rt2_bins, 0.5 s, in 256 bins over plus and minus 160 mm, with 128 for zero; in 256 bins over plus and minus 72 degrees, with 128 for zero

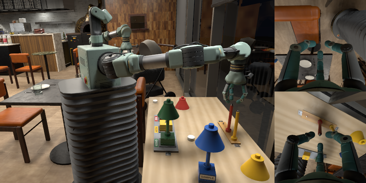R 570 -480 190, 0 0 -100, -61 -79 0, 35, tips 0 -25 147, 22 13 147, -22 13 147. L 354 378 289, 0 0 -100, -2 -100 0, 29, tips 0 23 146, 20 -11 146, -19 -11 146. Base. Camera -249 -1108 559, 40 86 -32, 90 -43 -3

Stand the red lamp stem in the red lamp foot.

0 127 128 114 128 128 128 191 128 128 128 128 128 128 128 128 128 128 128 128 128 128 128 203 128 128 128 128 128 128 128 128 128 128 128 128
